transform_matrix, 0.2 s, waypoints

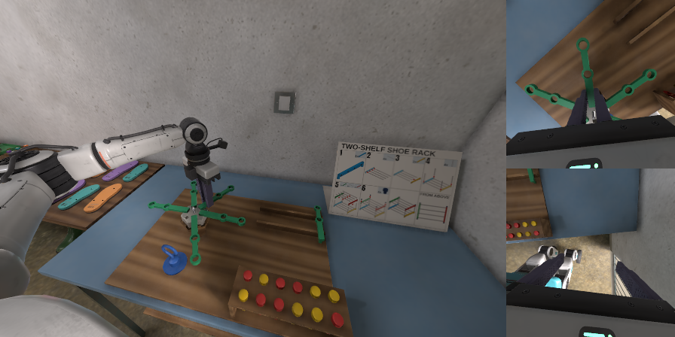R 310 -320 320, 0 0 -100, 0 -100 0, 128. L 465 375 129, 0 0 -100, -27 -96 0, 17. Base. Camera 150 39 551, 75 37 -55, 44 -90 0
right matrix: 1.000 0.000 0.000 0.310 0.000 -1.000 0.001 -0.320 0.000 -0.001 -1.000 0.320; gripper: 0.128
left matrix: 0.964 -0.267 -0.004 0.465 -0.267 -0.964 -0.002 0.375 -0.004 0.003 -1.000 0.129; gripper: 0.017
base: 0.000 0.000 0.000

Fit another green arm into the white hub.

right matrix: 1.000 -0.001 0.000 0.310 -0.001 -1.000 0.001 -0.320 0.000 -0.001 -1.000 0.320
left matrix: 0.964 -0.267 -0.004 0.465 -0.267 -0.964 -0.002 0.375 -0.003 0.003 -1.000 0.128; gripper: 0.033
